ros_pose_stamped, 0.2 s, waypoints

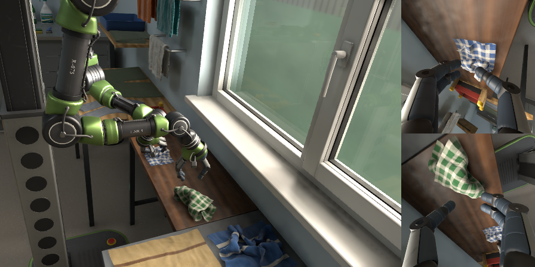R 395 -232 122, 3 9 -100, -94 34 0, 47, tips 0 -33 145, 12 32 146, -12 31 147. L 349 38 79, 49 41 -77, -87 27 -42, 26, tips 0 22 145, 12 -21 147, -12 -21 147. Base. Camera -32 -1077 822, 41 78 -48, 91 -41 10
right_pose: {position: {x: 0.3945, y: -0.2319, z: 0.1218}, orientation: {x: -0.576, y: 0.816, z: 0.026, w: 0.037}}
right_gripper: {position: 0.0469}
right_thumb: {thumb_x: 0.0000, thumb_y: -0.0327, thumb_z: 0.1455}
right_index: {index_x: 0.0115, index_y: 0.0315, index_z: 0.1462}
right_middle: {middle_x: -0.0115, middle_y: 0.0311, middle_z: 0.1465}
left_pose: {position: {x: 0.3487, y: 0.0378, z: 0.0795}, orientation: {x: -0.606, y: 0.719, z: -0.004, w: 0.340}}
left_gripper: {position: 0.0255}
left_thumb: {thumb_x: 0.0000, thumb_y: 0.0217, thumb_z: 0.1451}
left_index: {index_x: 0.0115, index_y: -0.0208, index_z: 0.1466}
left_middle: {middle_x: -0.0115, middle_y: -0.0210, middle_z: 0.1465}
base: {forward: 0.0000, left: 0.0000, turn_left: 0.000}

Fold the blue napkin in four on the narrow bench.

right_pose: {position: {x: 0.3943, y: -0.2317, z: 0.1218}, orientation: {x: -0.576, y: 0.816, z: 0.026, w: 0.037}}
right_gripper: {position: 0.0470}
right_thumb: {thumb_x: 0.0000, thumb_y: -0.0328, thumb_z: 0.1454}
right_index: {index_x: 0.0115, index_y: 0.0318, index_z: 0.1467}
left_pose: {position: {x: 0.3505, y: 0.0416, z: 0.0819}, orientation: {x: -0.627, y: 0.704, z: 0.002, w: 0.333}}
left_gripper: {position: 0.0347}
left_thumb: {thumb_x: 0.0000, thumb_y: 0.0267, thumb_z: 0.1451}
left_index: {index_x: 0.0115, index_y: -0.0258, index_z: 0.1466}
left_middle: {middle_x: -0.0115, middle_y: -0.0260, middle_z: 0.1465}
base: {forward: 0.0002, left: -0.0001, turn_left: 0.000}
